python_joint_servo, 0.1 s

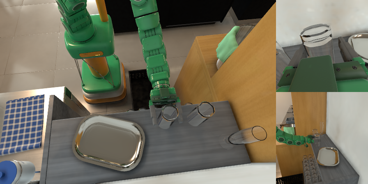R joints -32 12 -22 27 76 -16 -13, 739 400 83, 100 0 -1, 0 -100 0, 86. Camera 870 278 670, -40 4 -91, 12 99 -1
arm.servo_j([-0.559, 0.212, -0.385, 0.466, 1.321, -0.283, -0.230])
arm.gripper.move(0.086)

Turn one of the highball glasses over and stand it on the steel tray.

arm.servo_j([-0.563, 0.226, -0.388, 0.468, 1.315, -0.295, -0.193])
arm.gripper.move(0.083)
